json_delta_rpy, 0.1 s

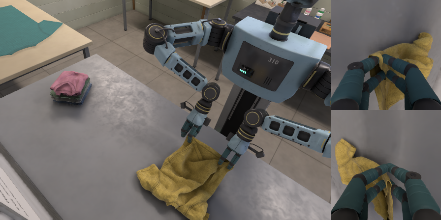R 403 -91 75, 48 0 -88, -88 0 -48, 0, tips 19 -1 129, 19 6 133, -19 5 133, -19 -7 131. L 402 96 74, 47 0 -88, 88 0 47, 0, tips 19 -2 128, 19 -11 133, -19 -4 131, -19 7 130. Base. Camera 883 108 787, -56 -38 -74, -64 77 9

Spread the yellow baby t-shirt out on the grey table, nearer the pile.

{"right": {"position": {"x": -6.1, "y": 0.1, "z": -4.6}}, "left": {"position": {"x": -6.0, "y": -0.1, "z": -4.5}}}
